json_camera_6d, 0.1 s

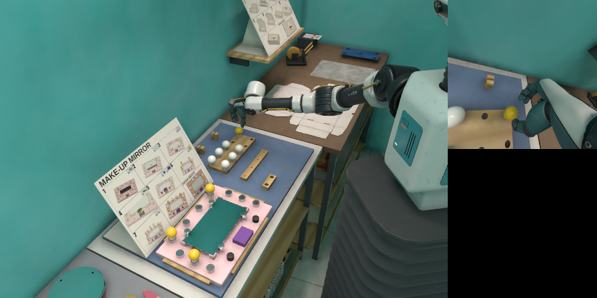R 68 -122 1699, 3 80 60, -51 -50 70, 41, tips 15 19 124, 23 75 126, 7 75 125, -10 40 66, -22 39 59. Base. Camera 1024, -3 -80 -60
{"arm": {"position": [0.068, -0.122, 1.699], "rotation": [-0.862, 0.325, -0.389, -0.506, -0.504, 0.700], "gripper": 0.041, "thumb": [0.015, 0.019, 0.124], "index": [0.023, 0.075, 0.126], "middle": [0.007, 0.075, 0.125], "ring": [-0.010, 0.040, 0.066], "little": [-0.022, 0.039, 0.059]}, "base": [0.000, 0.000, 0.000]}

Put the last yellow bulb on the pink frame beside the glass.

{"arm": {"position": [0.068, -0.119, 1.701], "rotation": [-0.862, 0.325, -0.389, -0.506, -0.504, 0.700], "gripper": 0.041, "thumb": [0.015, 0.019, 0.124], "index": [0.024, 0.075, 0.125], "middle": [0.007, 0.075, 0.125], "ring": [-0.010, 0.040, 0.067], "little": [-0.021, 0.039, 0.060]}, "base": [0.000, 0.000, 0.000]}
